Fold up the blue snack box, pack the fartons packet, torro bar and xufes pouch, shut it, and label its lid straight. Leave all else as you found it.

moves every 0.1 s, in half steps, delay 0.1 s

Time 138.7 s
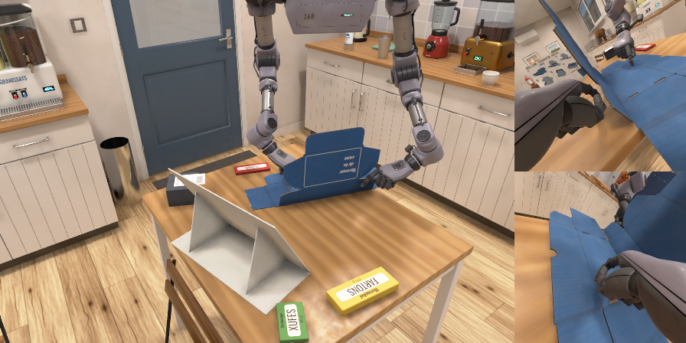C530 R524695573509600498589491456000t532578595i525594625m505540564r489537559l473536555e507593637 L606690540469595506593529524000t533422595i526390622m505460564r489462559l473464555e636603602

R488482536509486504500i501512498 L600504530484492493500
R488490544509486504500i501512497 L584504552484492492500t500500499
R486492546509484504500i501509497 L559504576484492492500
R486496546509484502500i501506498 L522504593484494493500
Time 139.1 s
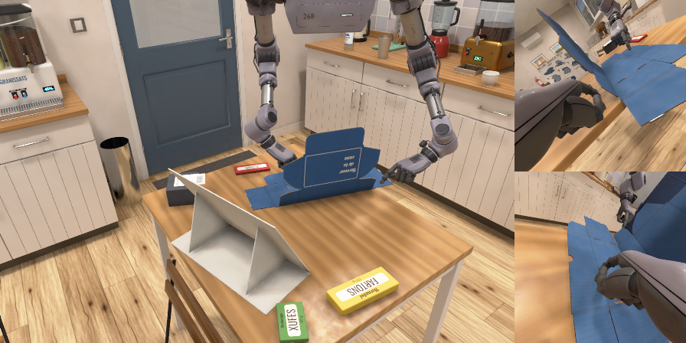C530 R521692581506600505594496465000t532578595i526605623m505540564r489537559l473536555e507590641 L625691548474596494593527526000t532422594i526390622m505460564r489462559l473464555e652594608

R488500546509486502500 L491504603484494493500
R488506546509486504500 L456504591484494493500
R492508543509486504500 L431506572486494495500
R492510543509486502500 L410510538491496496500
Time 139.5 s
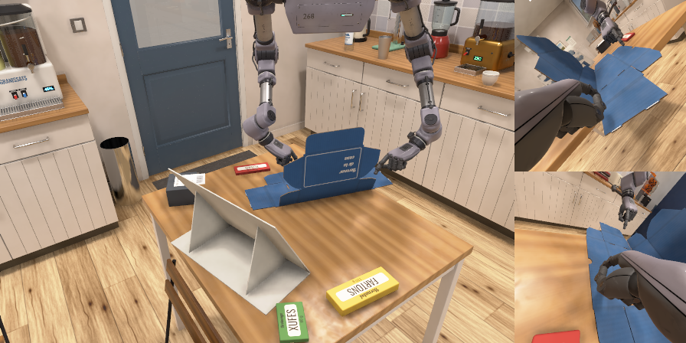C530 R519692591503599512597500476000t532578595i526610622m505540564r489537559l473536555e506589644 L622691566479596482593525527000t533422594i526390622m505460564r489462559l473464555e654585623

R491510541509486502500 L398512510496498499500
R494506526 L394512488
R500502508502496501500 L398512479
L400512470
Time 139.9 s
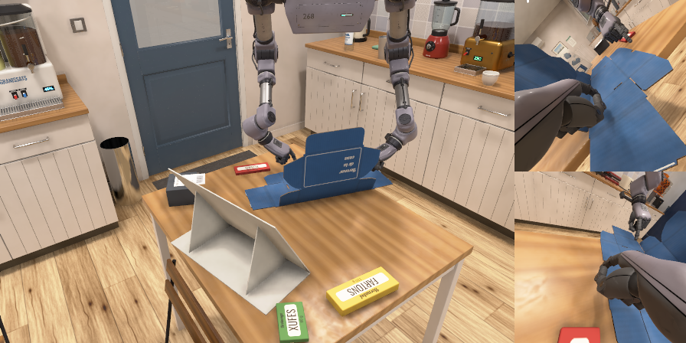C530 R517693598501599516599502483000t532578595i526610622m505540564r489537559l473536555e506588644 L601694568480596479593525528000t533422594i526390622m505460564r489462559l473464555e636589632

L404512461
L411514445
L422514438
L455508457
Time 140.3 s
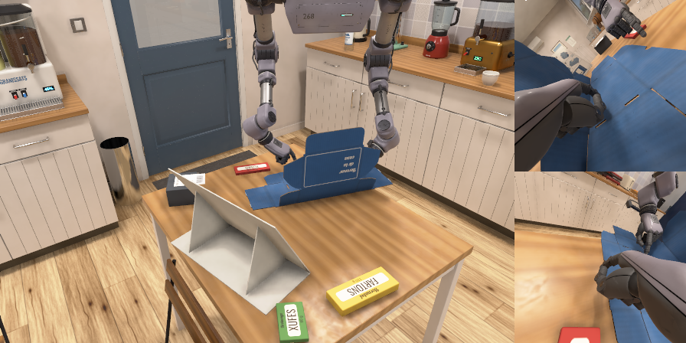C530 R517693598500599517599503484000t532578595i526610622m505540564r489537559l473536555e506588644 L582696559480596479593526528000t533422594i526390622m505460564r489462559l473464555e616595628

L484502483
hold
hold
R498504500 L496512501
